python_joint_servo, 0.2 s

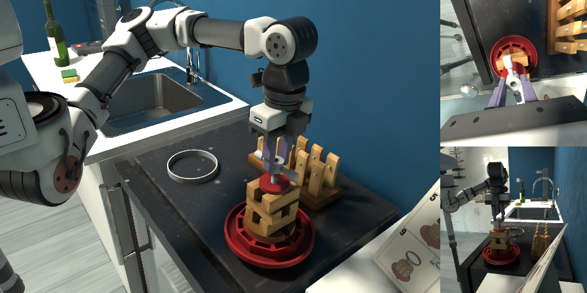R joints -33 110 74 116 65 95 7, 590 -202 211, 0 0 -100, 100 -6 0, 29. Torso joints 656. Base. Camera 175 -510 568, 56 63 -54, 75 -67 0
arm.servo_j([-0.574, 1.928, 1.292, 2.022, 1.127, 1.655, 0.115])
arm.gripper.move(0.029)
torso.move(0.656)
base.move(0.000, 0.000, 0.000)

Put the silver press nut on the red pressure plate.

arm.servo_j([-0.574, 1.922, 1.301, 2.029, 1.136, 1.648, 0.113])
arm.gripper.move(0.018)
